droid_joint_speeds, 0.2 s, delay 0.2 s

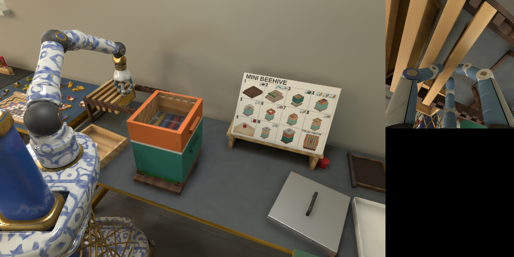R joints -13 60 -46 74 47 64 73, 622 -112 176, 2 5 -100, -38 -93 -5, 24, tips 0 -22 146, 16 10 146, -16 10 146. Torso joints 584. Base. Camera -601 -478 884, 78 -1 -62, -1 -100 0

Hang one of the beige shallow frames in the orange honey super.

[-0.03, -0.27, -0.11, -0.10, -0.19, 0.32, 0.13, 0.97, 0.000, 0.000, 0.000, 0.000, 0.000, 0.000, 0.000, 0.000, 0.000, 0.000, 0.000, 0.000, 0.00]
